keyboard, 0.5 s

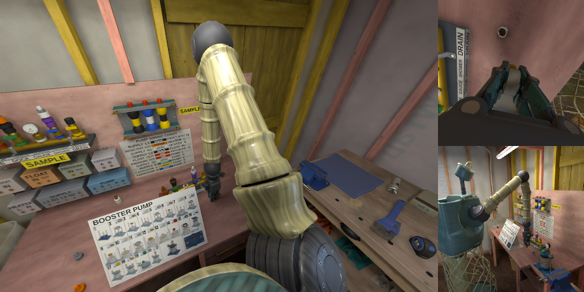R -32 724 519, 0 100 0, 46 0 -89, 19. Base. Head -49 35. Camera 822, 0 58 81, 100 0 0

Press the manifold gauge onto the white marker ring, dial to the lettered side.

> a51 r90 w29 q48 x18
